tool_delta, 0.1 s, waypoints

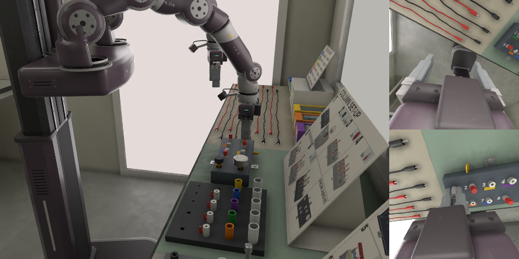R 173 448 1031, 0 100 1, -22 1 -98, 14. L 77 315 1266, 0 100 0, 6 0 -100, 94. Base. Camera 1297, 0 38 92, 100 1 0

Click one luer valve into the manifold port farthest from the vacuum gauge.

R500500499499500501486 L498500499500500500500 B499500500
